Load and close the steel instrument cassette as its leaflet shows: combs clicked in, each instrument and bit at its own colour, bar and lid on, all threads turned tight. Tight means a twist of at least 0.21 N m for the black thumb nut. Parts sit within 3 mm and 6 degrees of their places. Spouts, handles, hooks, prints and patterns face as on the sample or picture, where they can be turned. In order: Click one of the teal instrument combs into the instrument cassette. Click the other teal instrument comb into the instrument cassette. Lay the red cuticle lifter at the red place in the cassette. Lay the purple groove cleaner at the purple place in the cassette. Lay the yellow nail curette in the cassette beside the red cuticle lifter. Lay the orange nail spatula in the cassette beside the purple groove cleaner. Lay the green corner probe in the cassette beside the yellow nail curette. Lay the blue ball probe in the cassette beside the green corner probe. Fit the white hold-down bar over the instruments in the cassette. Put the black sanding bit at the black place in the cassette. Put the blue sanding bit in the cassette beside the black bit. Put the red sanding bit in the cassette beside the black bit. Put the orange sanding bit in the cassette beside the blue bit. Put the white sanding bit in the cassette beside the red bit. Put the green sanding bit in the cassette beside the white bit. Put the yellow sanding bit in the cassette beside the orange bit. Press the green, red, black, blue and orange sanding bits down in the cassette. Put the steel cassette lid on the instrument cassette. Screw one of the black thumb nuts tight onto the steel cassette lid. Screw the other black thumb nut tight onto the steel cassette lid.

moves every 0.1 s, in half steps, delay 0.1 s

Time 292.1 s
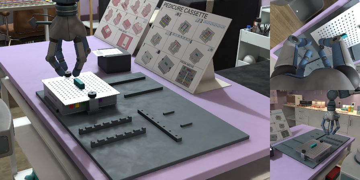C523 R456596509501600500572499569038t500472657i528500658m500529657r471500658e417517450

done
